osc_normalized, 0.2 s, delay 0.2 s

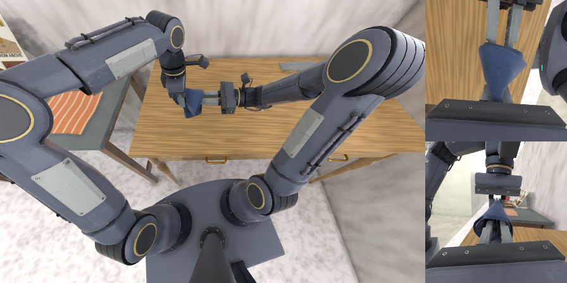R 419 -76 961, 21 98 2, 96 -21 16, 17. L 433 -9 949, 0 0 -100, -98 20 0, 13. Base. Camera 35 -18 1344, 46 -12 -88, -26 -97 0

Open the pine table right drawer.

[0.050, -0.168, -0.023, 0.158, 0.278, -0.151, 0.63, 0.025, 0.009, 0.002, 0.001, 0.002, 0.035, 0.87, 0.000, 0.000, 0.000]
